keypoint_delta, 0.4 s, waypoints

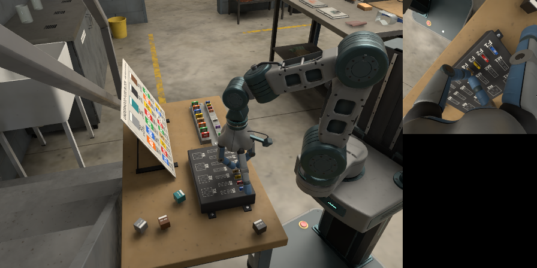R 76 663 677, 0 100 0, -98 0 -20, 0, tips 0 -10 154, 123 0 139, 0 8 153, -122 0 140. Base. Camera 745, -3 62 79, 100 5 0

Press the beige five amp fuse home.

R500514500t500497503i501500499m500505503r498500499
